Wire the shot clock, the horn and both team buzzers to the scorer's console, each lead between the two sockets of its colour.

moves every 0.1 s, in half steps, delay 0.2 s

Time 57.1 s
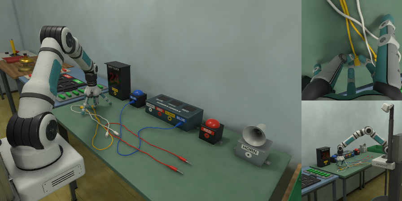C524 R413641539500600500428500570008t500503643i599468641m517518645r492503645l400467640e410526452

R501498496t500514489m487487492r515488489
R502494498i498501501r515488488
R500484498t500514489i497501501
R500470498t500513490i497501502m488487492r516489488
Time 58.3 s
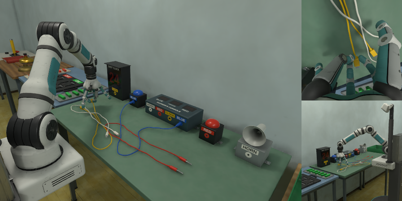C524 R413630539500600499428501570011t500503643i589471645m517520646r489503646l403468642e410522447

hold
R500498502502506500500
R501498506504514499500
R504498514504524501500
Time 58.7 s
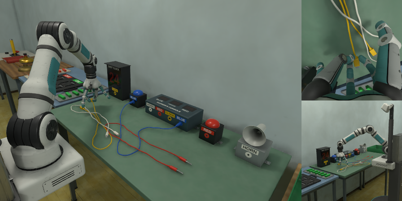C524 R413629539500600499428501570011t500503643i589472645m517520646r490503647l405469643e410522447

R505498520506534501500
R505500526508540501500
R506500528510544501500t500505497m493493496r512495494l495498497
R506500528510546501500t500504498m494494497r511496495
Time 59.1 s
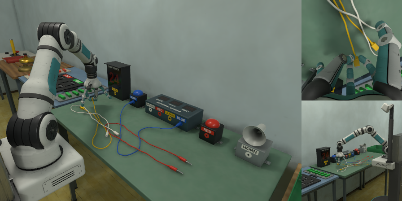C524 R413629543500600503444497583011t500503643i589472645m517520646r490503647l405469643e410523449

R506498528510546501500t500506496m493492495r512494493
R504498528510544501500t500508494m491491494r513493492
R506500528510544501500t500510493m490489494r515491491
R505500526510544499500t500512491m489488492r515490489
